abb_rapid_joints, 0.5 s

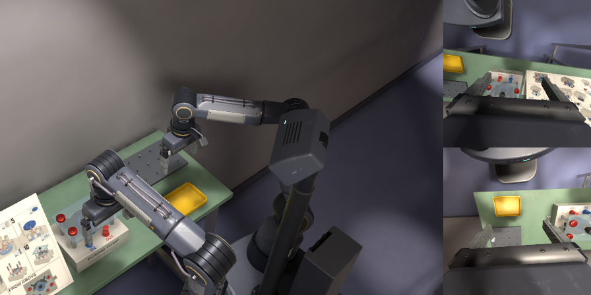R joints -47 23 -5 77 -13 94 43, 376 3 257, 0 -1 -100, 0 100 -1, 110. L joints 23 -11 20 87 -17 103 -7, 301 334 296, 0 -1 -100, 0 100 -1, 110. Torso joints 433. Base. Camera -387 867 1479, 41 -58 -71, -73 -67 12
T_ROB_R: MoveAbsJ [-47.4,23.1,-4.8,76.9,-12.8,93.9,43.4], vmax, fine, tool0;
T_ROB_R: g_MoveTo 110.0;
T_ROB_L: MoveAbsJ [22.6,-11.4,19.7,86.5,-16.5,102.6,-7.0], vmax, fine, tool0;
T_ROB_L: g_MoveTo 110.0;
Set_torso [432.9];
Set_base [0.0,0.0,0.0];

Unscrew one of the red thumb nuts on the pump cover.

T_ROB_R: MoveAbsJ [-47.5,23.2,-4.8,76.9,-12.8,93.8,43.6], vmax, fine, tool0;
T_ROB_L: MoveAbsJ [22.7,-11.5,19.5,86.6,-16.5,102.5,-7.4], vmax, fine, tool0;
Set_base [0.9,-58.5,-4.9];
